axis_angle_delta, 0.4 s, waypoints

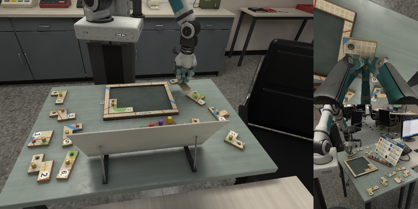R 300 466 80, 0 0 -100, 37 93 0, 7, tips 0 -12 146, 11 -3 147, 6 9 147, -7 9 147, -11 -3 147. Base. Camera 1134 364 568, -79 -2 -62, -6 100 4

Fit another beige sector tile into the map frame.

position: 5.6 -3.7 0.1; rotation: -0.01 0.00 -1.00 37.7; gripper: 0.0; thumb: 0.0 1.4 -0.9; index: -2.2 0.8 -1.6; middle: -1.3 -1.9 -1.6; ring: 1.3 -1.8 -1.5; little: 2.2 0.7 -1.6
base: 0.0 0.0 0.0
